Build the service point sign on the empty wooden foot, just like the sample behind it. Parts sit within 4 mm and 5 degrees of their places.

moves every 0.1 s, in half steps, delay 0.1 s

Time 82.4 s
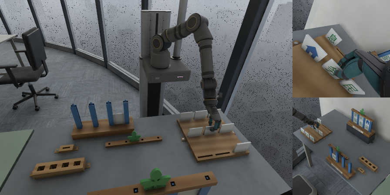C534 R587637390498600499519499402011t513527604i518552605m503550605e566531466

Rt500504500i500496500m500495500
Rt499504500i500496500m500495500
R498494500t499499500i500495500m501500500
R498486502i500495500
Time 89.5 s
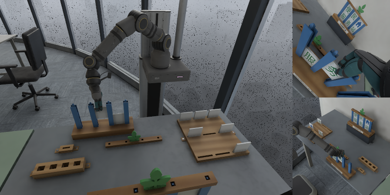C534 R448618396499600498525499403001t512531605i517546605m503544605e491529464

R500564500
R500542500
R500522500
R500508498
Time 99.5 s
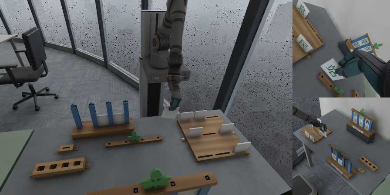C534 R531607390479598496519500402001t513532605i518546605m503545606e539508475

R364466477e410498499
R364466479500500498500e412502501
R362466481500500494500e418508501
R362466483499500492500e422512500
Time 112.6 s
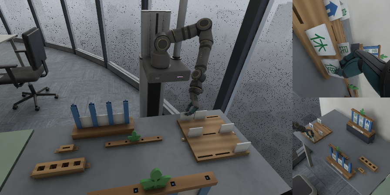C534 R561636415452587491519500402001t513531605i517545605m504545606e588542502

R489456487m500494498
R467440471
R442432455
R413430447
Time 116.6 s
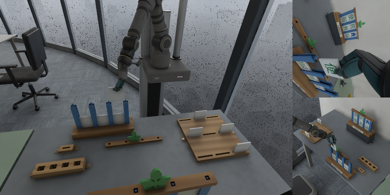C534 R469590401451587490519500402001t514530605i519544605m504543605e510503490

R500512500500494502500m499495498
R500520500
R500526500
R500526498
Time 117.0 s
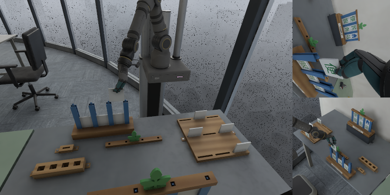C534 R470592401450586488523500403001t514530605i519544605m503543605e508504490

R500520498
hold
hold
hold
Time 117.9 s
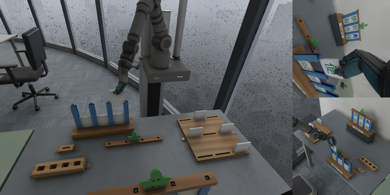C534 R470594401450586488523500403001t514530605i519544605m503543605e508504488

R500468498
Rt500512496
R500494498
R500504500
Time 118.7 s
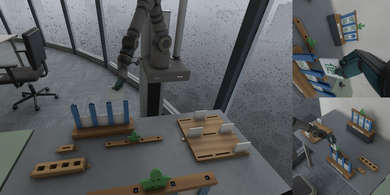C534 R469589401450586488523500403001t514530605i519544605m503543605e509503491

hold
R500500498502498500500
R498502498504496500500
R498504498506494498500
R498508498506494498500
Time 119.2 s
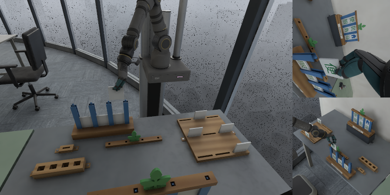C534 R469589401450586489524501403001t514530605i519544605m503543605e508503491

R500516498
R500524498
R500528498502498500500
R500528500
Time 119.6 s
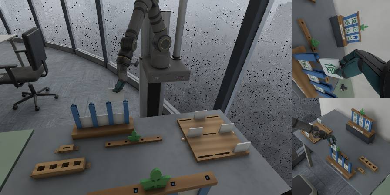C534 R469592400451587490526503404001t514530605i519544605m503543605e505504490

R500518500
R500510500t499512496
hold
R500500498
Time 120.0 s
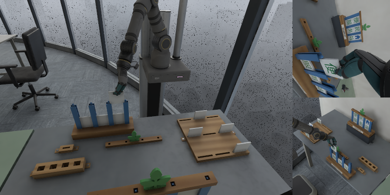C534 R469595401452587490527504404001t513530605i519544605m503543605e504505489

hold
hold
hold
R500506500
R500516498500502500500
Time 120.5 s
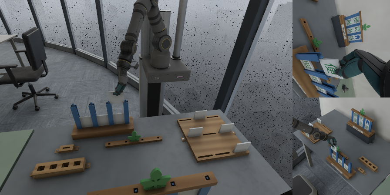C534 R469595400452587490527504404001t513530605i519544605m503543605e504505488

R500536498
R500554498
R500566498
R500570498
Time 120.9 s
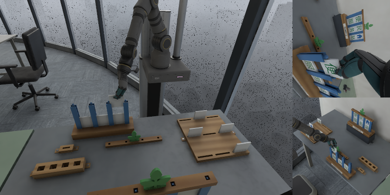C534 R469602400452587490526504403001t513530605i519544605m503543605e504507485

R498556498
R498538500
R500518500
hold
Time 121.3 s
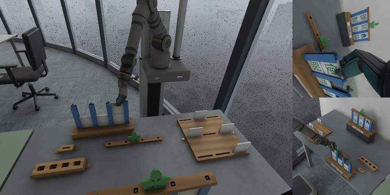C534 R469611400452587490526504403001t513530605i519544605m503543605e502510478

hold
R500500500
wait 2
R500498500t500506499i499496499m501497499
R502496500t500499500i500499500m500499500
Ri500501500m500501500
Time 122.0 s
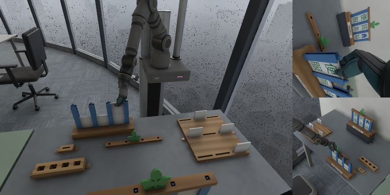C534 R469612400451587490526504403002t513530605i518545606m503544606e502510478

R502496498t500499500i500502500m500502500
R504492500t500499500i500503500m500503500
R510482499t500498500i500503500m500503500
R523462490502502500500t500492499i500509499m500511499
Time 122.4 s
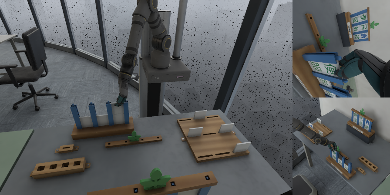C534 R469611400451587490526504403006t513528605i519547606m503546606e503510478

R536446477506502501500t500488499i500514499m500513499
R553442456514502503500t500491500i499512500m500513500
R567448440520500504500t500495500
R589462436523500506500t500499500
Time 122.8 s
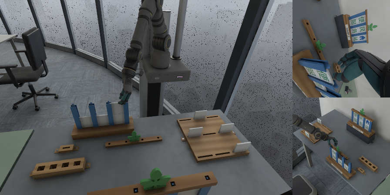C534 R476602396451587495525509404029t513518604i518559605m503559605e510507479

R610478443521502506500m501501500
R627496455517502507500
R636512465510502505500e580516473
R637522477504502504500
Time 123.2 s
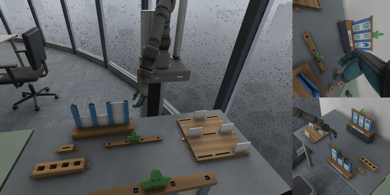C534 R495599387448585506523521405031t513517604i518561605m504561605e525508472

R637530485496502502500
R636534491492502501500
R636538495486502499500
R634542499484502499500
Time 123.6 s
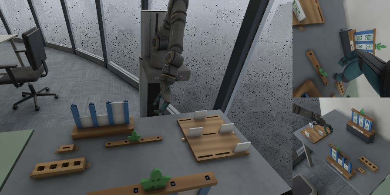C534 R518604385447584505522519404031t513517604i518561605m504561605e540512470

R633546501482502497500
R631548503482502497500
R631550505482502497500
R629552507484502499500
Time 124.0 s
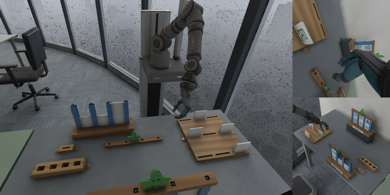C534 R541612385447585497520509403031t513517604i518561605m504561605e559519472

R627556510486502499500
R619560508490502499500
R607566509
R579560506496500500500
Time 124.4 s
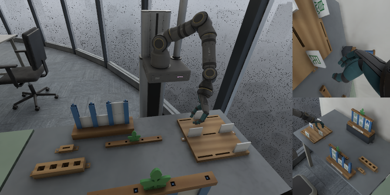C534 R563622386448585491519501402031t513517604i518561605m504561605e575531478

R545548504
R514530501
R500516500
hold
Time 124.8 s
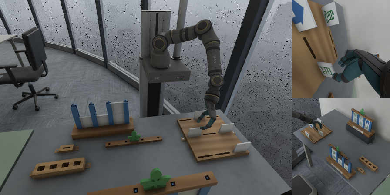C534 R571630387447584490519500402031t513517604i518561605m504561605e581541479

R496502498
hold
hold
hold
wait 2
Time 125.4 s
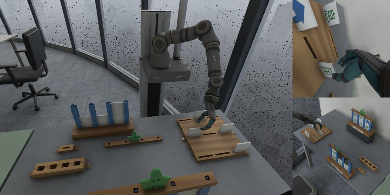C534 R571630387447584490519500402031t513517604i518561605m504561605e581541478

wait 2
R494504499t500504500i500496500m500496500
R490510499t500505500i500495500m500495500
R482522497i500495500m500495500
R478530496t500504500i500494500m500495500
R477528494t500504500i500495500m500495500
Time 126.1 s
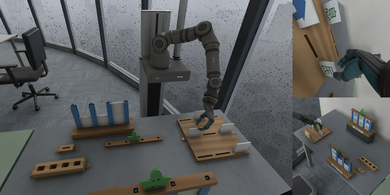C534 R569633387447584490519500402022t513522604i518556605m504556605e582542478

R482522496i500494500m500495500
R490512497t500504500i500494500m500495500
Rt500504500i500494500m500495500
Rt499504500i500494500m500495500
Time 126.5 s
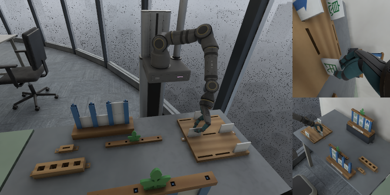C534 R567637386447584490519500402011t513526604i518549606m504550606e582546477

Rt499504500i500494500m500494500
Rt500504500i500495500m500494500
Rt500501500i500497499m500497500
R498496500t501504499i500496498m500500499
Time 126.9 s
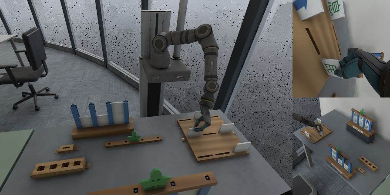C534 R567637386447584490519500402003t513528605i518544606m504544606e582546477

R498492500t501509497i499494497m500499498
R496476500t501512496i499493497
R488462499m500498498
R462444499i500491497m500497498
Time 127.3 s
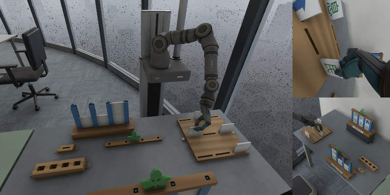C534 R567635386447584490519500402002t513530604i517544605m504545605e582545477

R434434499m500497499
R402432500
R384436500502500500500
R374442500506502500500
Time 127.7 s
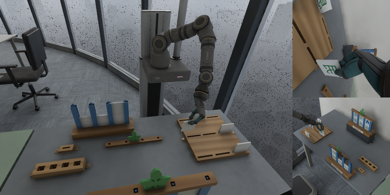C534 R555624386447584490519500402001t513530604i519543606m504545605e578535477

R372444501508502501500
R372444501510502501500
R372446501512500503500
R368448503516500503500
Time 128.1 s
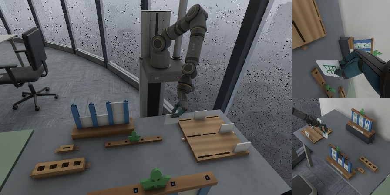C534 R533614386447585494519505402001t513530604i519543606m504545605e566523474

R368450503518500504500
R370448503518500503500
R370446503516500503500
R368448505512500501500
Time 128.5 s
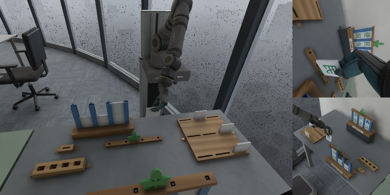C534 R511605387445584503519515403001t513530604i519543606m504545605e545513470

R366450507508502501500
R366452509500502500500
R366454511494502499500
R365454515486500497500
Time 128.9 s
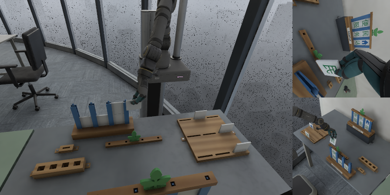C534 R488597388445583506518519404001t513530604i519543606m504545605e527508472

R365456519482500497500
R366460525478500498500t502511496i498492497m500496498
R368464531478500496500
R383474538480500498500
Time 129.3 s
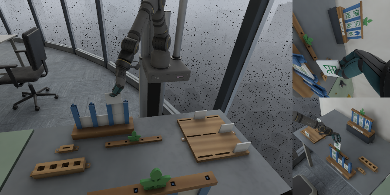C534 R465589391447585497519508402001t513530604i519543606m503545605e513507478

R405484542486500497500
R441496533
R469506519
hold
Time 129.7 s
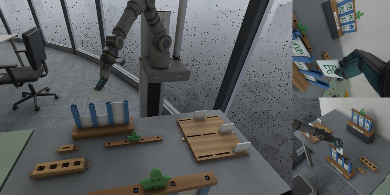C534 R450587397448585490519500402001t513530604i518543606m503545605e500508487

R498508500
hold
hold
hold
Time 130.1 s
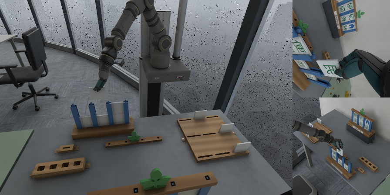C534 R449588397448585490519500402001t513530604i518543606m503545605e498508487

hold
hold
R502500500
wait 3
R500500498498500500500
R500502498494502499500
R500506500490502497500
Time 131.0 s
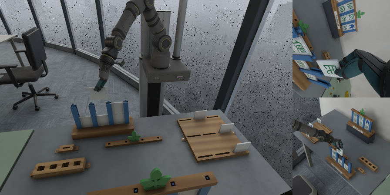C534 R449588397448585490519500402001t513530604i518543606m503545605e498508487

R500508500488502495500
R500510500488502495500
R500514498
R500520498496500496500
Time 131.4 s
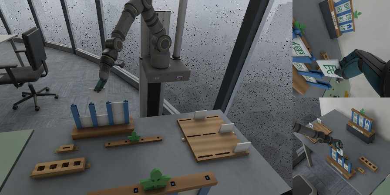C534 R450589397450585485517493402001t513530604i518543606m503545605e495509489

R500524498498500498500
R500526500
R500522500
R500516500
